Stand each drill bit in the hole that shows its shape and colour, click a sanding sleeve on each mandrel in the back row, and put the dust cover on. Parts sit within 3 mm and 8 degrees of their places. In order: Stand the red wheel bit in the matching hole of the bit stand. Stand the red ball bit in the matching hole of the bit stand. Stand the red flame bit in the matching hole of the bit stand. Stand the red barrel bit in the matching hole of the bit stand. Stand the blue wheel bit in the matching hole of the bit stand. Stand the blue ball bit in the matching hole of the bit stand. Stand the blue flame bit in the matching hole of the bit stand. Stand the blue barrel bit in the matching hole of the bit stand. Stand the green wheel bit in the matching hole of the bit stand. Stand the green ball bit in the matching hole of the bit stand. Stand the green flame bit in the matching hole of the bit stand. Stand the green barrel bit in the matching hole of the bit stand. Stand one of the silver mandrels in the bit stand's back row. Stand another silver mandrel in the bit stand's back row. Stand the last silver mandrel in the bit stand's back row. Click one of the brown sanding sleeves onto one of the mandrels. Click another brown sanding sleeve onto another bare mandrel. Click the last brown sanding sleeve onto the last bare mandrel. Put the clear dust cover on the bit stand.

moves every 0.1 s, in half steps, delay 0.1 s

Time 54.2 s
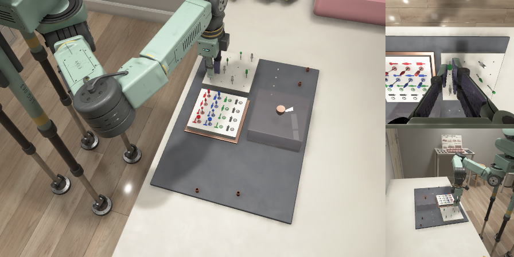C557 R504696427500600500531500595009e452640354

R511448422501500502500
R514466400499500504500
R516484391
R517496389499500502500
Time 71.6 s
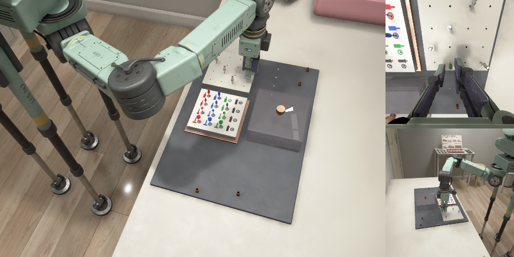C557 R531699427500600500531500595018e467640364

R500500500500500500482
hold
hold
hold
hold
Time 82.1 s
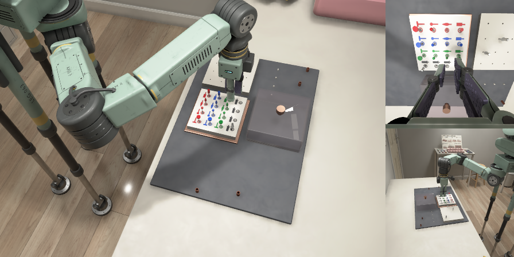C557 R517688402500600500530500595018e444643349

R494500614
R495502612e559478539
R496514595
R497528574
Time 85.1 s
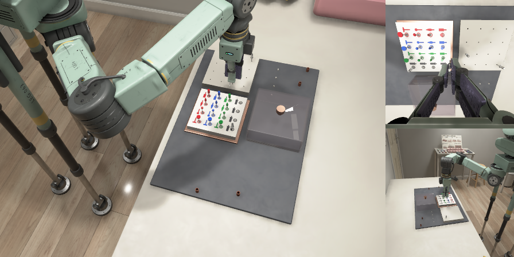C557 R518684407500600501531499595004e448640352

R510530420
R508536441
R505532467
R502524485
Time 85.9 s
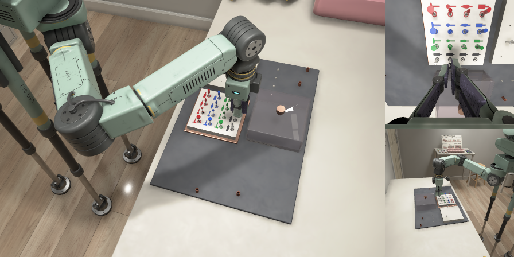C557 R521693388500600500531500595004e441647347

hold
R499508502
R499516502
R500524500
R500524500
R500516500
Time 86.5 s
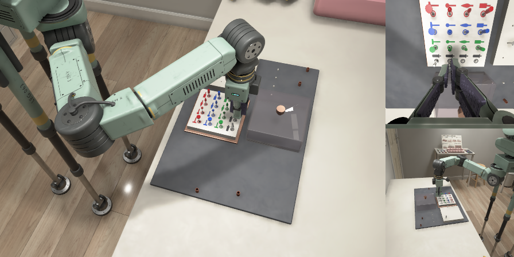C557 R521696388500600500531500595004e441648347

R500506500
hold
hold
R500500500500500500514
R500500500500500500512
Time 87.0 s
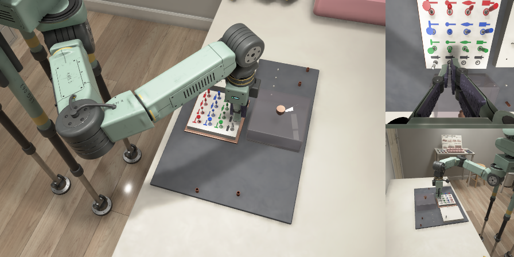C557 R521698388500600500531500595004e441649347

hold
hold
hold
hold
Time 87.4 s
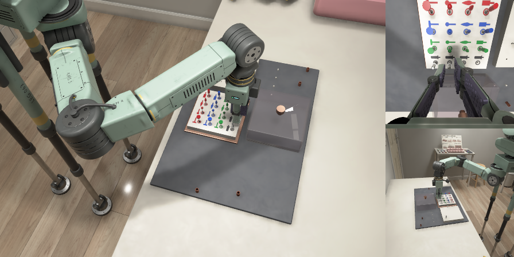C557 R521698388500600500531500595018e441649347

R500490500
R500470500
R501456516
R500456544
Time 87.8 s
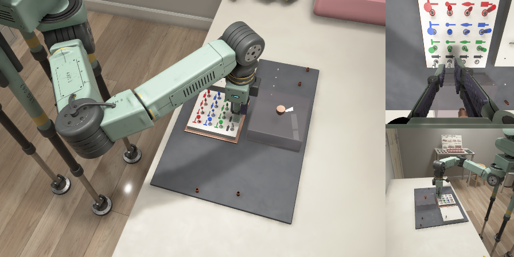C557 R521696388500600500531500595018e441648347

R500468571
R501480587
R501492598
R500500600
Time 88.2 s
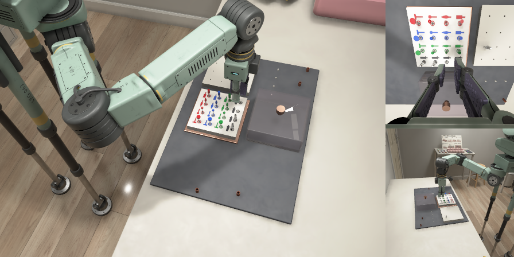C557 R521688401500600500531500595018e447643350

R499512590
R500526571
R500538544
R500544521
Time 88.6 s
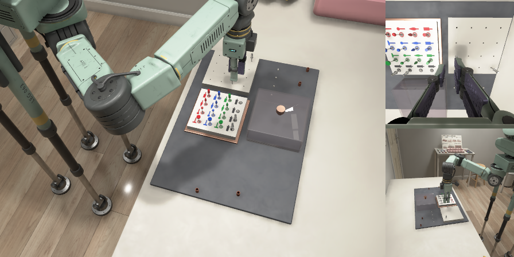C557 R521691419500600500531500595018e457642356

R502538506
R500526500
R500512500
R499504498
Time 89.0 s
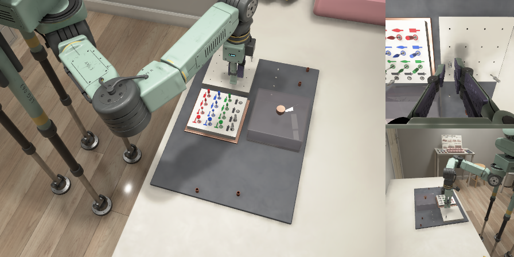C557 R521698422500600500531500595018e459645356

hold
hold
hold
R500500500500500500482
hold
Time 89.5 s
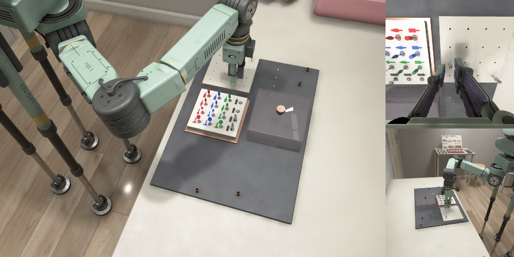C557 R521699422500600500531500595018e459646356

hold
hold
hold
hold
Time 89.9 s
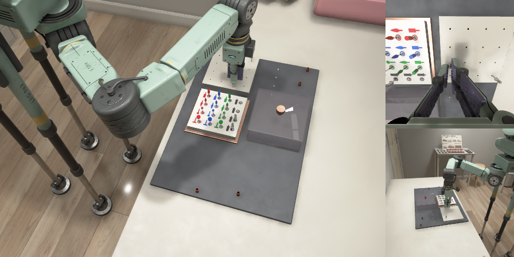C557 R521699422500600500531500595005e459646356

hold
hold
R500488500
R501464502
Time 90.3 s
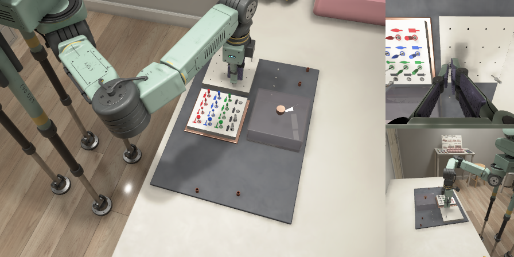C557 R521699422500600500531500595004e459646356

R502454479
R505464440501500502500
R508482408501500504500
R509494402
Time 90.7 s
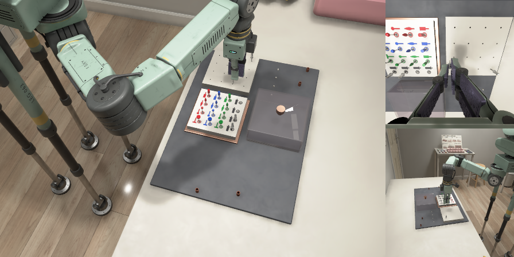C557 R521691416500600500531500595004e456643355

R508502412499500504500
R506506429
R504510451
R503512476
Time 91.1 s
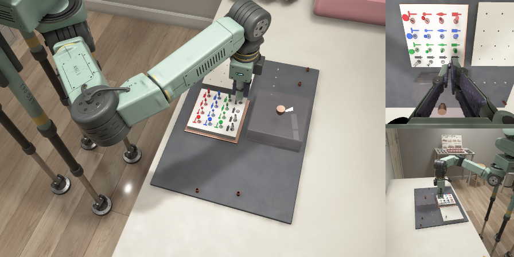C557 R523691399497600501531500595004e449645351

R500510494
hold
R500500500
hold
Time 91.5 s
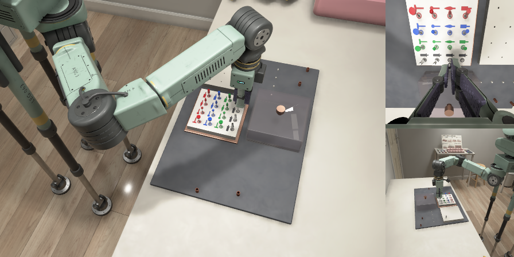C557 R523693395497600501531500595004e448646350

hold
R500508500
R500516500
R500524500
R500524500
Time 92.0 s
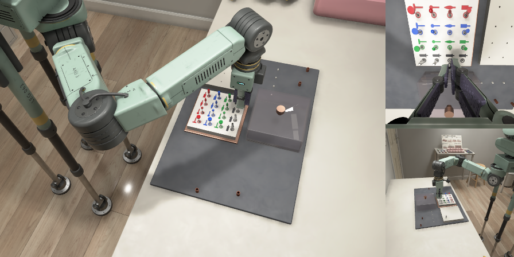C557 R523695395497600501531500595004e448647350

R500516500
hold
R500500500
hold
R500500500500500500514
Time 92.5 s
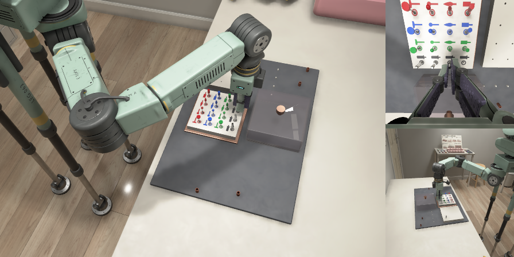C557 R523698395497600501531500595004e448648350

R500500500500500500512
hold
hold
R500496500
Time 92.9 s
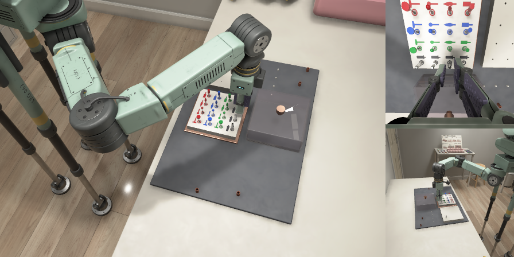C557 R523698395497600501531500595018e448648350

R500478500
R501458504
R508446529
R517448558
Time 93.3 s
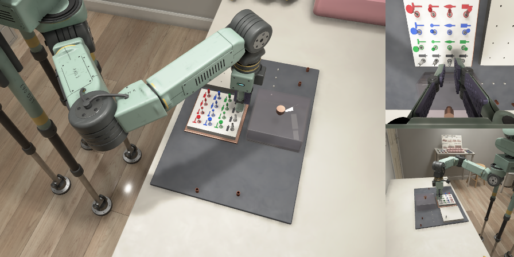C557 R523694396497600501531500595018e448646350

R525464586
R530482602499500498500
R530496608
R530500608499500498500
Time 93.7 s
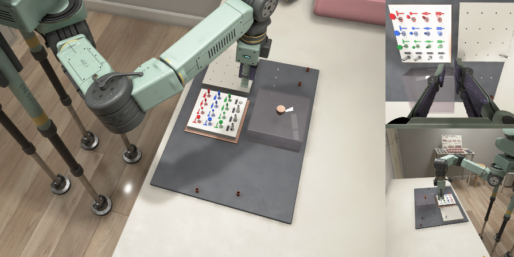C557 R527686409497600501531500595018e459641357

R530504610499500498500
R530512604501500496500
R527526592
R520540569
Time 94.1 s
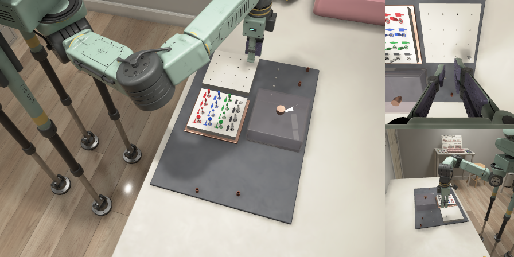C557 R534687434499600500531501595018e473639370

R509548539
R504550513
R500538500
R499522498
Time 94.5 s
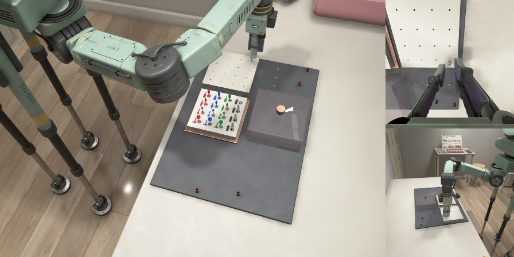C557 R537696444500600500531500595018e479643375

R500508500
hold
hold
R500500500500500500482
hold
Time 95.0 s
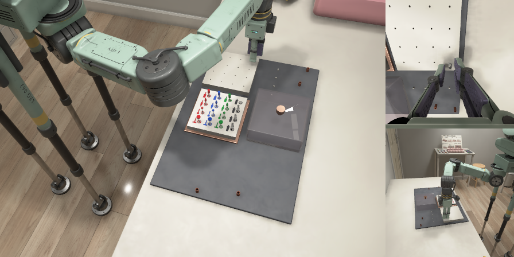C557 R537699443500600500531500595018e479645374

hold
hold
hold
hold
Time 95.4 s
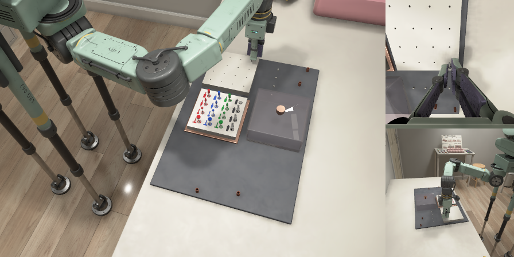C557 R537699443500600500531500595005e479645374

hold
hold
R500496500
R500478500
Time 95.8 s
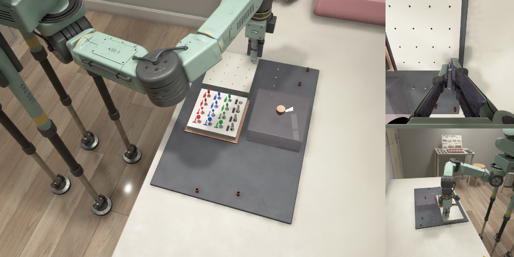C557 R537699443500600500531500595004e479645374

R498460494
R492456471
R486464444
R479480421501500502500
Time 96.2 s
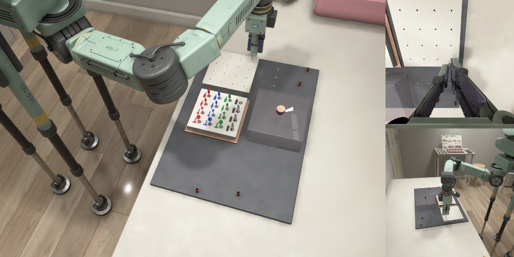C557 R536692441500600500531500595004e477641373

R475492407
R474500403501500504500
R474500403
R473502408
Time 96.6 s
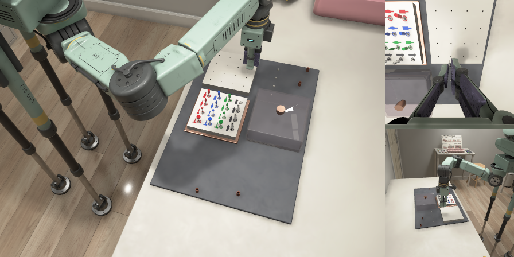C557 R531690423499600501531499595004e466642362

R476504419501500502500
R483508434
R488514451499500502500
R492516473
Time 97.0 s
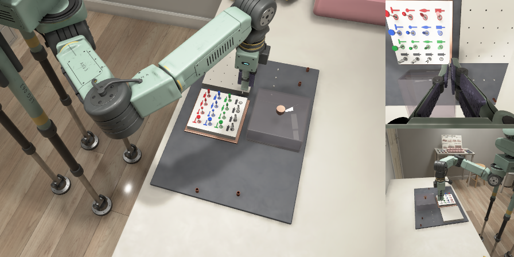C557 R527690406498600502531499595004e455644354

R497512488
hold
R500502500
hold
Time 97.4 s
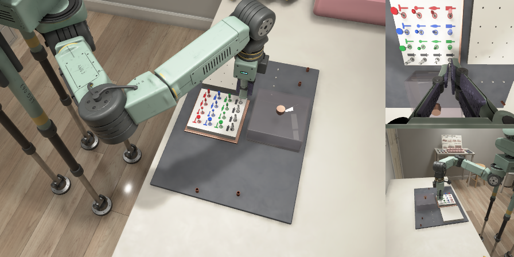C557 R526693403497600501531500595004e453645353

hold
R500508500
R500516500
R500524500
R501524502
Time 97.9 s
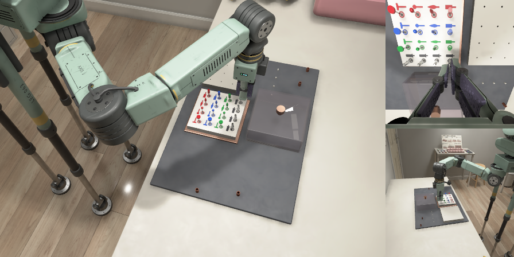C557 R526695403497600501531500595004e453646353

R500516500
hold
hold
hold
R500500500500500500514
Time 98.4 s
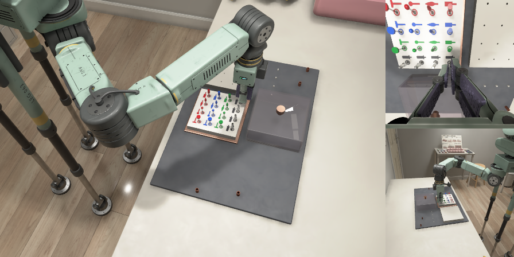C557 R526698403497600501531500595004e453648352

R500500500500500500512
hold
hold
hold
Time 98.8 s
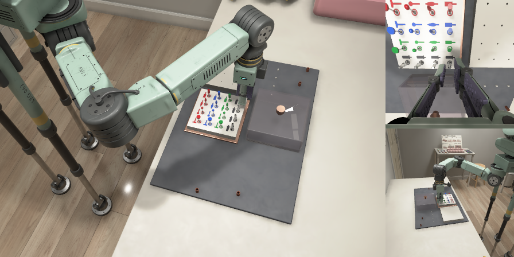C557 R526698403497600501531500595018e453648352

hold
R500488500
R500468500
R519460509
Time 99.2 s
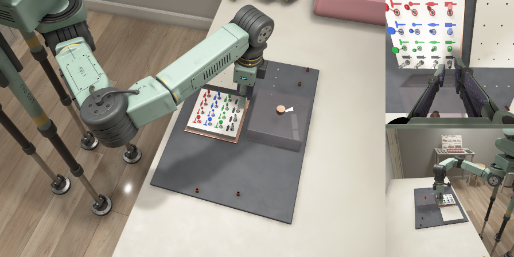C557 R526698403497600501531500595018e453647352

R554470522
R583486534500500500500
R595496541499500498500
R600500542
